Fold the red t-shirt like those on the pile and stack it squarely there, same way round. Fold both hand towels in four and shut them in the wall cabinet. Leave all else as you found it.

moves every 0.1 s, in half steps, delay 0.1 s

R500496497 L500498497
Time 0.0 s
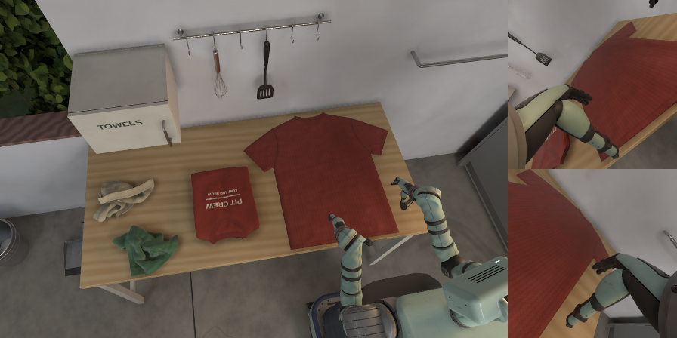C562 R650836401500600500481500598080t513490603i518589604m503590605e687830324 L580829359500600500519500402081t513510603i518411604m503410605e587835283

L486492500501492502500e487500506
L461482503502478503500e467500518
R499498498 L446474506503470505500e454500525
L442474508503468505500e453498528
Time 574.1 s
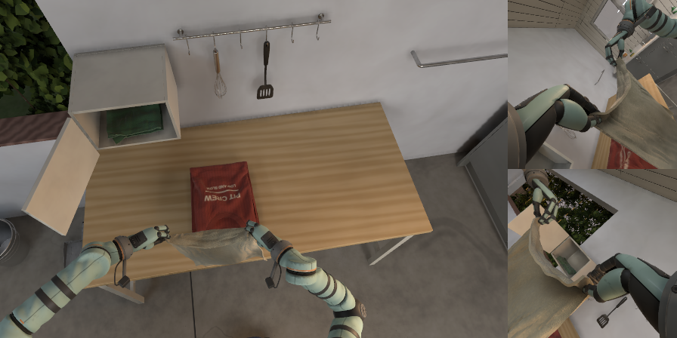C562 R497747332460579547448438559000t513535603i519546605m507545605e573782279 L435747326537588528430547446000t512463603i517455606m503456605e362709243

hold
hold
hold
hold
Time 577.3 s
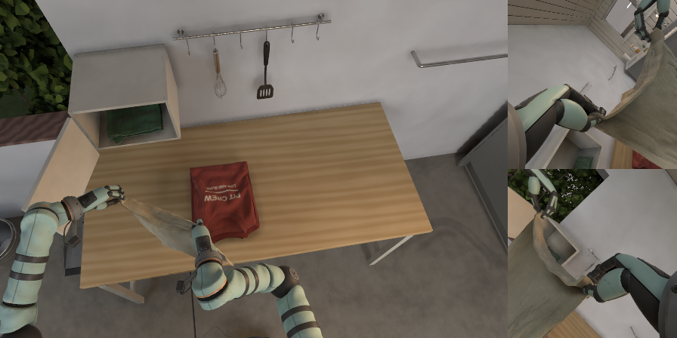C562 R464728326488585552481447582000t513535603i519546605m507545605e522758297 L405728349538587532434550443000t512463603i517455606m503456605e365725254

B502501496
L503496498 B505502489
R503498500 B508503480
B512505471
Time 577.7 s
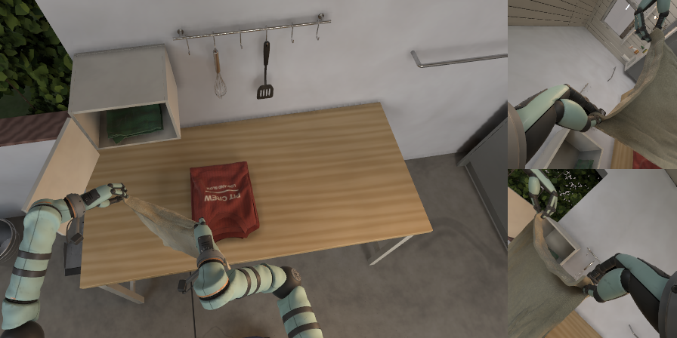C562 R467728328490585552483447583000t513535603i519546605m507545605e524758297 L409728352539587531433550446000t512463603i517455606m503456605e366725260

B517507461
B521508453
B523509446
B526510440
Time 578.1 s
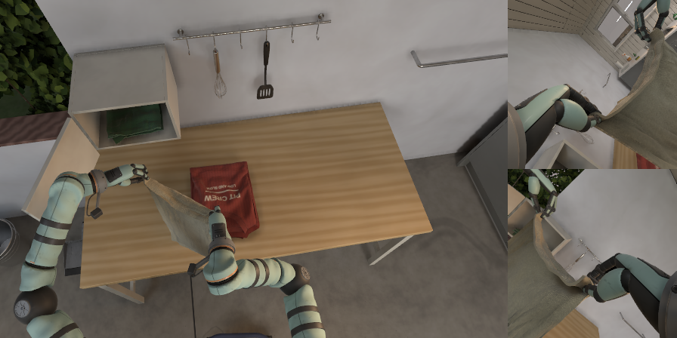C562 R476728337496585553493447584000t513535603i519545605m507545605e529758299 L422728368542587527427550454000t512463603i517455606m503456605e368725277

B529511434
B531511429
B533511425
B534512422
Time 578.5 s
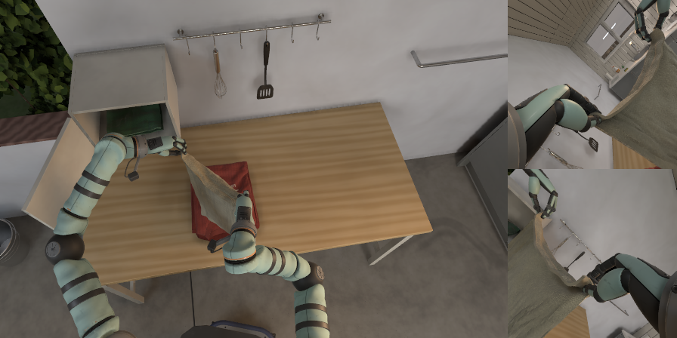C562 R499728349509585552513447584000t513535603i519545605m507544605e543758300 L453728392548587516418550472000t512463603i517455606m503456605e382725321

B535512420
B535512420
B535512420
B534512422
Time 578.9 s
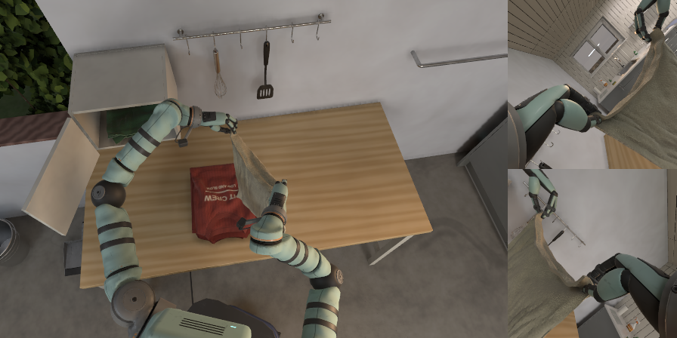C562 R526728357521585549533447578000t513535603i519545605m507544604e555758298 L492728410550587503414550493000t512463603i517455606m504457604e404725357

B533512424
B531512428
B529511433
B527510439
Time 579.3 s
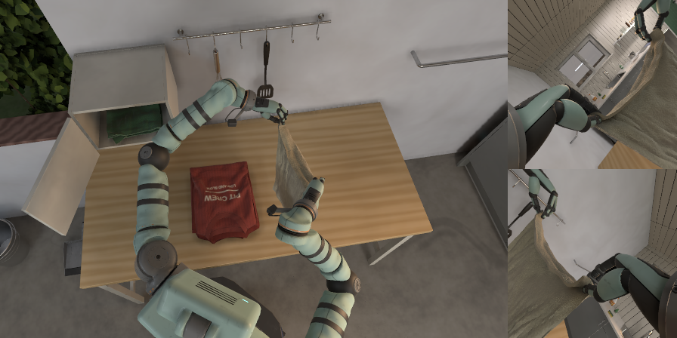C562 R550728358531585543550447569000t513535603i519545605m507544604e566758294 L529728417549587492414550513000t512463603i517455606m504457604e432724385

B524509445
B520508452
B517506460
B514505469
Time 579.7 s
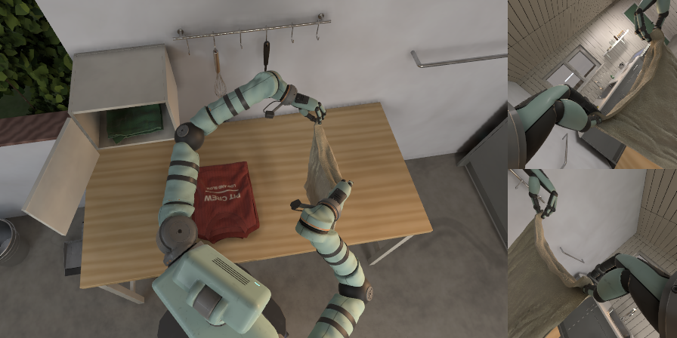C562 R566728355537585538559447561000t513535603i519545605m507544604e571758290 L553728417548587486417550524000t512463603i517455606m504457604e449724397

B510504478
B505502487
hold
hold
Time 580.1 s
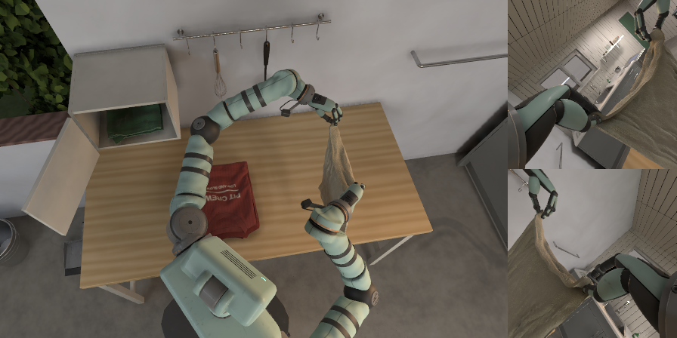C562 R572728354539585536562447558000t513535603i519545605m507544604e575758288 L563728416547587483418550529000t512464603i517454606m504457604e460724403

hold
hold
hold
hold
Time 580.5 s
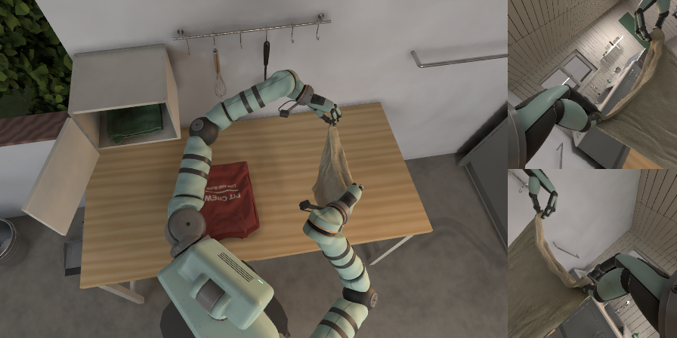C562 R571728353539585536562447558000t513535603i519545605m507544604e575758288 L562728415547587483418550529000t512464603i517454606m504457604e461725403

hold
hold
hold
hold
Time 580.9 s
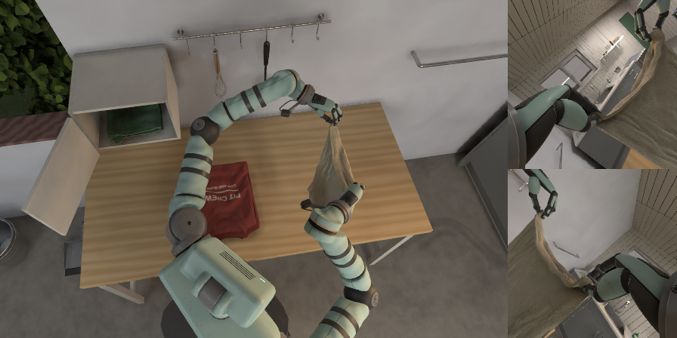C562 R572728353539585536562447558000t513535603i519545605m507544604e575758288 L562728416547587483418550529000t512464603i517454606m504457604e461725403

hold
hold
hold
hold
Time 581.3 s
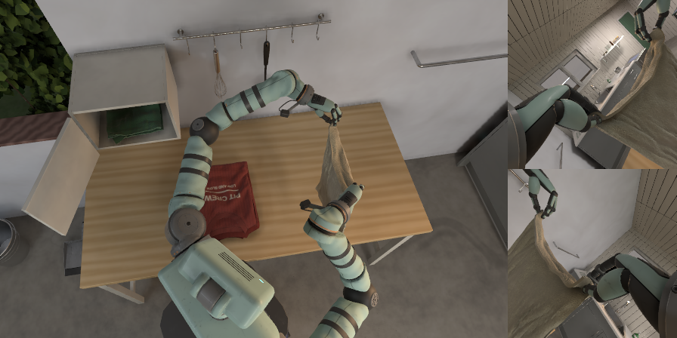C562 R572728353539585536562447558000t513535603i519545605m507544604e575758288 L562728415547587483418550529000t512464603i517454606m504457604e461725403

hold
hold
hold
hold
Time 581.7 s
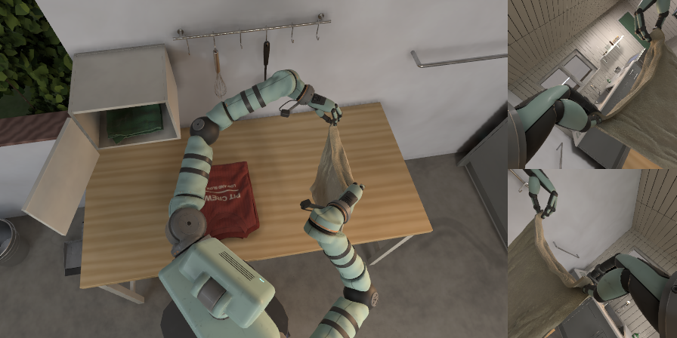C562 R572728353539585536562447558000t513535603i519545605m507544604e575758288 L562728415547587483418550529000t512464603i517454606m504457604e461725403

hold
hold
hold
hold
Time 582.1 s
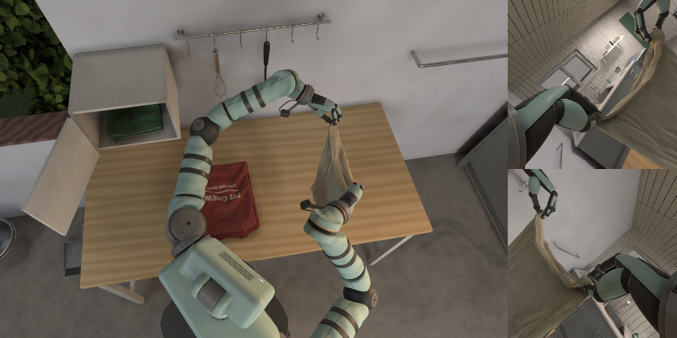C562 R572728353539585536562447558000t513535603i519545605m507544604e575758288 L562728415547587483418550529000t512464603i517454606m504457604e461725403

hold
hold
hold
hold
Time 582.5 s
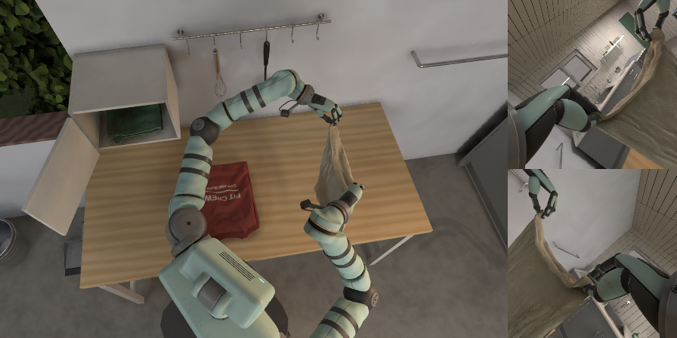C562 R572728353539585536562447558000t513535603i519545605m507544604e575758288 L562728415547587483418550529000t512464603i517454606m504457604e461725403

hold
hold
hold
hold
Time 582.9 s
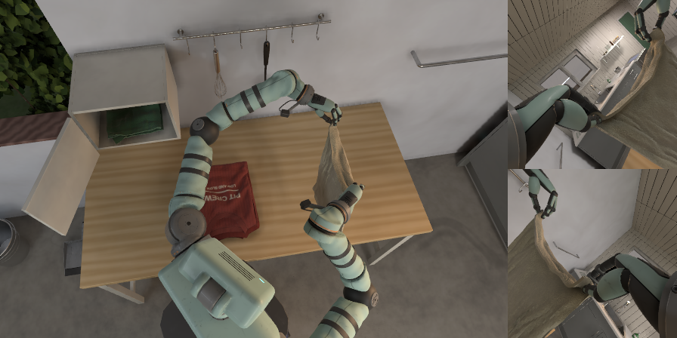C562 R572728353539585536562447558000t513535603i519545605m507544604e575758288 L562728415547587483418550529000t512464603i517454606m504457604e461725403

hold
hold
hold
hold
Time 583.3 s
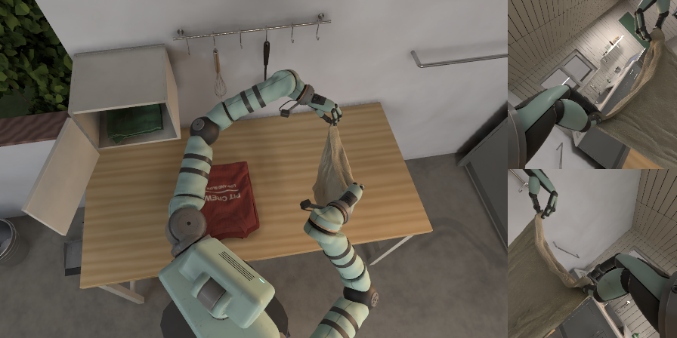C562 R572728353539585536562447558000t513535603i519545605m507544604e575758288 L562728415547587483418550529000t512464603i517454606m504457604e461725403

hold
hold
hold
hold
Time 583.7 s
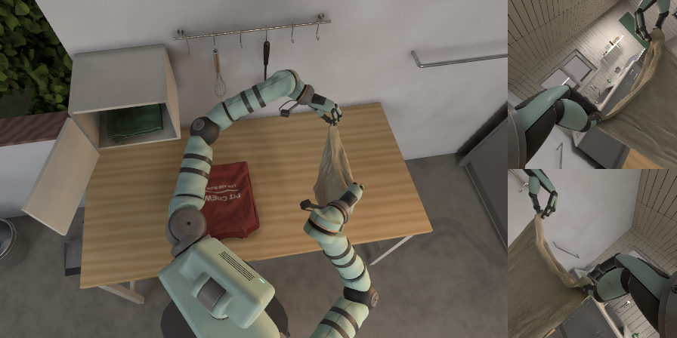C562 R572728353539585536562447558000t513535603i519545605m507544604e575758288 L562728415547587483418550529000t512464603i517454606m504457604e461725403

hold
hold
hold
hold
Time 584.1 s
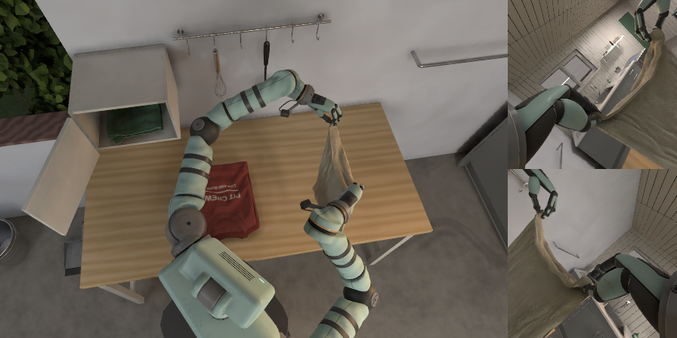C562 R572728353539585536562447558000t513535603i519545605m507544604e575758288 L562728415547587483418550529000t512464603i517454606m504457604e461725403

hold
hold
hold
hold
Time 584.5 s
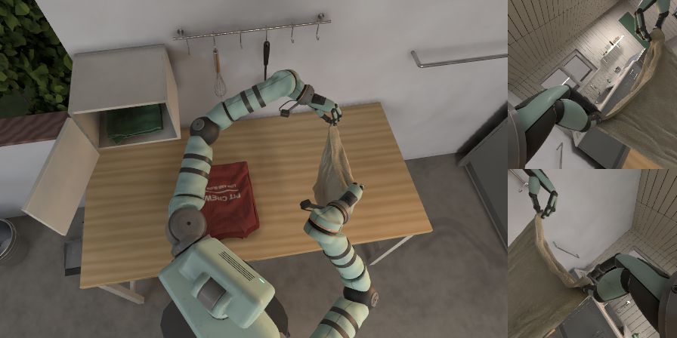C562 R572728353539585536562447558000t513535603i519545605m507544604e575758288 L562728415547587483418550529000t512464603i517454606m504457604e461725403

R495518503500504500500e509500492 L495518503500498500500
R490540510500506500500e514498485 L491540511500494500500e491536501
R489548512500506503500e517494486 L488548514500494500500
R490548514500508503500e515496487 L486548515500494500500
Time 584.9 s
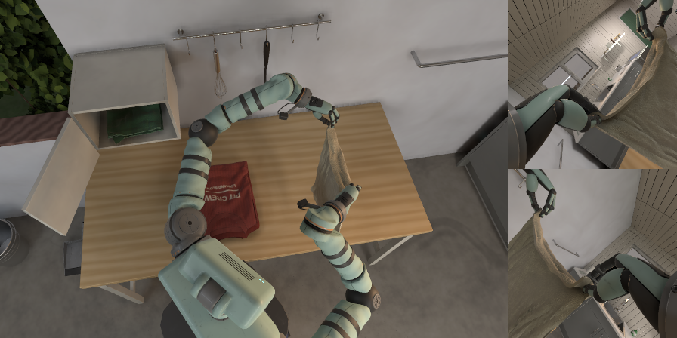C562 R570735356540585534564447556000t513535603i519545605m507544604e577758286 L561736418548587484418550526000t512464603i517455606m504457604e458730404

R489548512498508501500e510494493 L488548514500494500500
R488546511500506503500e508494494 L490546514500494500500
R491546511500506503500e500504497 L489548512501492502500
R491546511500508503500e492512503 L488546514503492500500
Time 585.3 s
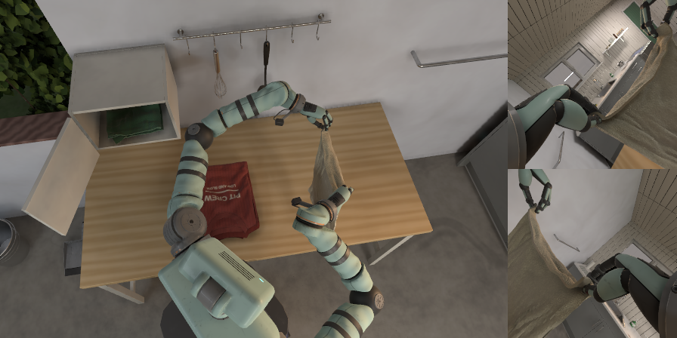C562 R568747359541586531568448552000t513535603i519545605m507544604e578758285 L558747422548587487416550522000t512463603i517455606m504457604e454735404

R488548511498508501500 L488546514502494499500
R489548512498506501500 L488546514500494500500
R490546514500506503500 L489546515500494500500
R491546511501506502500 L490546514500494500500
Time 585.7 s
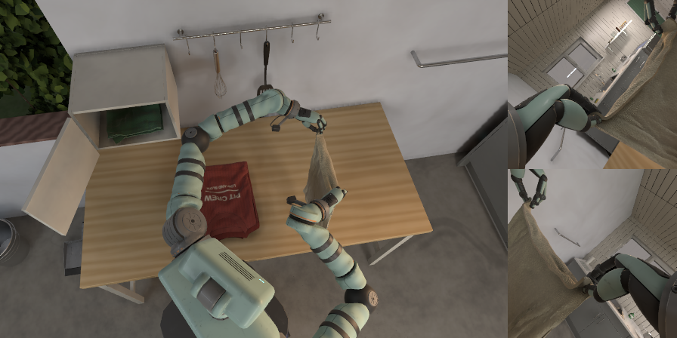C562 R566757362542586529571449549000t513535603i519545605m507544604e576761286 L556757426549587489415550518000t512463603i517455606m504457604e452740404

R502542506500504500500 L502542506
R513538501e514496488 L513538501
R519538496e519492485 L519538499
R520538498 L520538498
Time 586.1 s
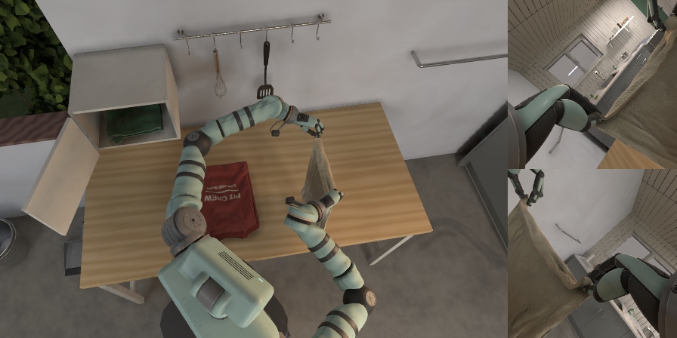C562 R568768364542586527572450548000t513535603i519545605m507544604e576763284 L558768428549587490415550516000t512463603i517455606m504457604e454747403

R519538499 L518536497
R519538499e505512487 L517536500503498500500
R523536498e509508484 L523538498501498502500
R528536498500500503500e515498483 L529538497
